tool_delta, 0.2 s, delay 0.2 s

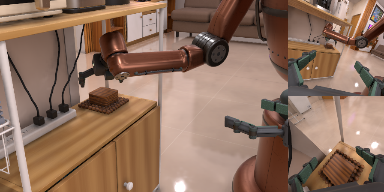R -164 383 1098, -26 68 69, 93 0 36, 138. L 248 313 676, -61 7 79, 79 -3 62, 138. Camera 461, 0 37 93, 100 0 0

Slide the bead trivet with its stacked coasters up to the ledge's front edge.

R489500538495479506500 L500500500
